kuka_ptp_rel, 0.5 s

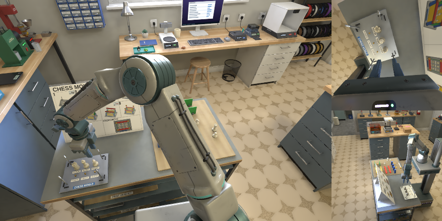R joints -24 42 34 97 -29 51 -10, 419 401 128, 0 0 -100, 98 -18 0, 31. Torso joints 593. Base. Camera 4 138 747, 70 -10 -71, -15 -99 0

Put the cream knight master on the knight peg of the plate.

PTP_REL {A1 7.63, A2 -9.50, A3 -7.65, A4 9.19, A5 9.03, A6 -4.21, A7 18.81}
GRIP(23.6)
